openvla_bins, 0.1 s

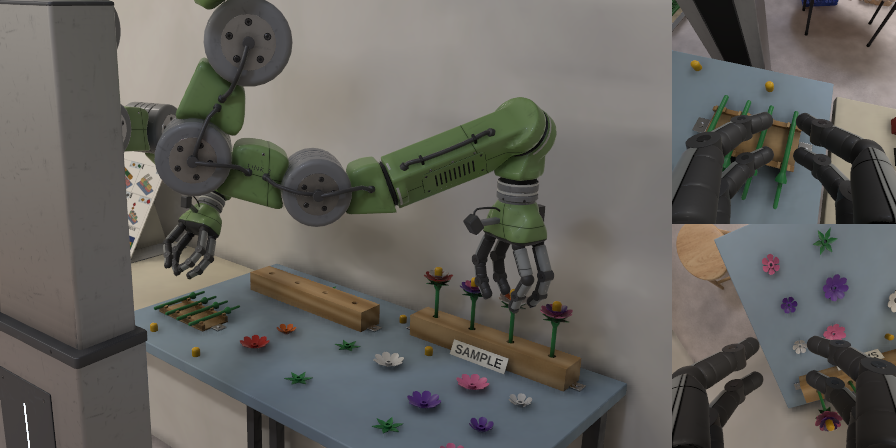R 264 107 1178, -1 96 29, -50 -25 83, 43, tips 18 -30 147, 18 29 146, -18 29 146, -18 -29 146. L -337 95 1674, -35 87 -36, -87 -15 47, 20, tips 18 18 146, 18 -18 147, -18 -17 146, -18 17 146. Base. Camera 1453, 1 -96 -29

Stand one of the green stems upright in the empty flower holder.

128 128 128 128 128 128 87 128 128 128 128 128 128 128 128 128 128 128 128 128 132 129 125 140 134 41 128 128 128 128 128 128 128 128 128 128 128 128 128 128 128
